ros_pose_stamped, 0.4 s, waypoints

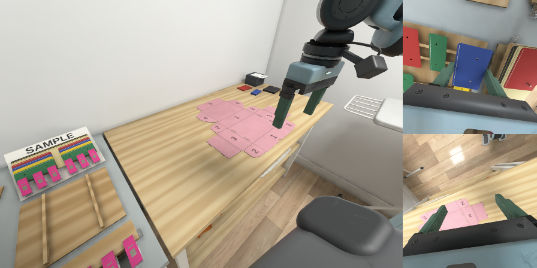R 370 -398 273, 0 0 -100, 0 100 0, 110. L 486 426 76, 0 0 -100, -99 -10 0, 67. Base. Camera 207 -43 467, 68 -39 -62, -50 -87 0
right_pose: {position: {x: 0.3702, y: -0.3981, z: 0.2729}, orientation: {x: 0.000, y: 1.000, z: 0.000, w: 0.000}}
right_gripper: {position: 0.1100}
left_pose: {position: {x: 0.4864, y: 0.4264, z: 0.0763}, orientation: {x: 0.742, y: -0.670, z: 0.001, w: 0.001}}
left_gripper: {position: 0.0674}
base: {forward: 0.0000, left: 0.0000, turn_left: 0.000}

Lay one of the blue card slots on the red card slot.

right_pose: {position: {x: 0.3701, y: -0.3981, z: 0.2730}, orientation: {x: 0.000, y: 1.000, z: 0.000, w: 0.000}}
left_pose: {position: {x: 0.4048, y: 0.4026, z: 0.1013}, orientation: {x: 0.743, y: -0.669, z: 0.000, w: -0.003}}
left_gripper: {position: 0.0645}
base: {forward: 0.0002, left: -0.0004, turn_left: 0.000}
